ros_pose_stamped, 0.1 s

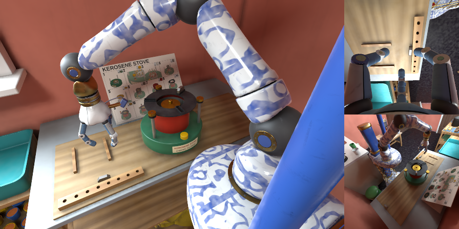R 404 339 950, 1 -4 -100, -84 55 -3, 62, tips 0 -39 147, 34 19 147, -34 19 146. Base. Camera -107 336 1366, 73 -36 -58, -46 -89 -3
pose: {position: {x: 0.4044, y: 0.3386, z: 0.9501}, orientation: {x: 0.475, y: -0.880, z: 0.020, w: 0.007}}
gripper: {position: 0.0619}
thumb: {thumb_x: 0.0000, thumb_y: -0.0391, thumb_z: 0.1468}
index: {index_x: 0.0338, index_y: 0.0192, index_z: 0.1466}
middle: {middle_x: -0.0338, middle_y: 0.0193, middle_z: 0.1464}
base: {forward: 0.0000, left: 0.0000, turn_left: 0.000}

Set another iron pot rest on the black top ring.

pose: {position: {x: 0.3942, y: 0.3695, z: 0.9048}, orientation: {x: 0.579, y: -0.815, z: 0.008, w: 0.002}}
thumb: {thumb_x: 0.0000, thumb_y: -0.0386, thumb_z: 0.1467}
index: {index_x: 0.0333, index_y: 0.0194, index_z: 0.1465}
middle: {middle_x: -0.0332, middle_y: 0.0194, middle_z: 0.1463}
base: {forward: 0.0000, left: 0.0001, turn_left: 0.000}
